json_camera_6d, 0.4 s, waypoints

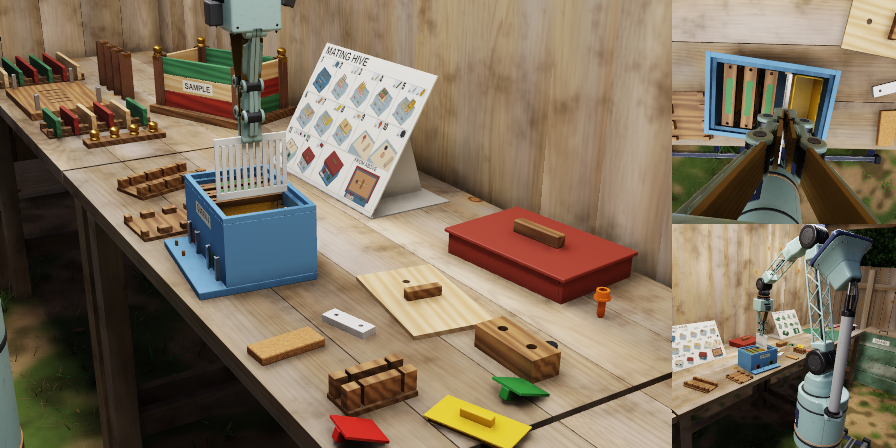R -139 -155 1462, 0 93 37, 40 34 -86, 3. Base. Camera 634, 0 -93 -37
{"arm": {"position": [-0.139, -0.155, 1.462], "rotation": [0.919, -0.149, 0.366, 0.395, 0.335, -0.855], "gripper": 0.003}, "base": [0.000, 0.000, 0.000]}

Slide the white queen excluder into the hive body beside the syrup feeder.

{"arm": {"position": [-0.139, -0.144, 1.466], "rotation": [0.918, -0.151, 0.366, 0.396, 0.336, -0.855], "gripper": 0.000}, "base": [0.000, 0.000, 0.000]}
